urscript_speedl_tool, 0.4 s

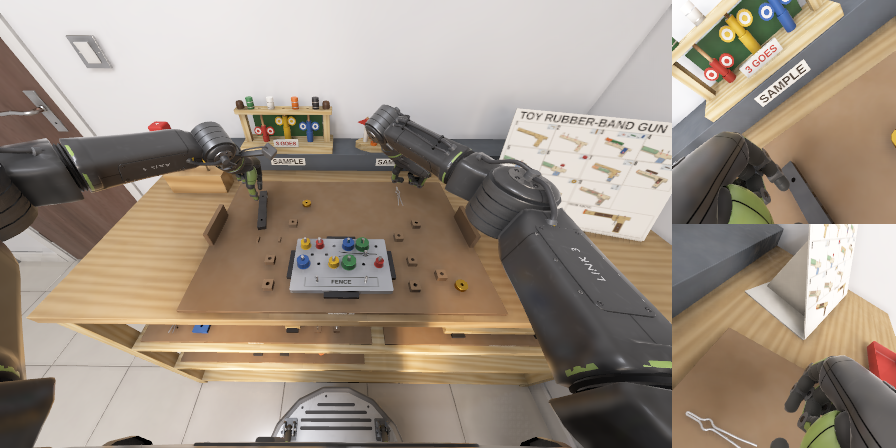R 213 397 548, 1 99 17, 100 0 -4, 14, tips 17 27 106, 17 67 108, 7 43 74, -10 40 66, -22 39 60. L -228 405 523, 0 100 0, 2 0 -100, 19, tips 15 -23 124, 15 -71 125, 7 -44 75, -10 -40 66, -22 -40 59. Base. Head 0 46. Camera 492, 0 72 69, 100 0 0

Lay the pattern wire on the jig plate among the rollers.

speedl(in_tool([-0.017, -0.001, 0.090, -0.01, 0.00, 0.02]), a=5) # right
rq_move(218) # right
set_thumb([0.000, 0.000, 0.000]) # right
set_index([0.000, 0.000, 0.000]) # right
set_middle([0.000, 0.000, 0.000]) # right
set_ring([0.000, 0.000, 0.000]) # right
set_little([0.000, 0.000, 0.000]) # right
speedl(in_tool([0.000, 0.000, 0.000, 0.00, 0.00, 0.00]), a=5) # left
rq_move(204) # left
set_thumb([0.000, 0.000, 0.000]) # left
set_index([0.000, 0.000, 0.000]) # left
set_middle([0.000, 0.000, 0.000]) # left
set_ring([0.000, 0.000, 0.000]) # left
set_little([0.000, 0.000, 0.000]) # left
set_base([0.000, 0.000, 0.000])
set_head([0.00, 0.00])
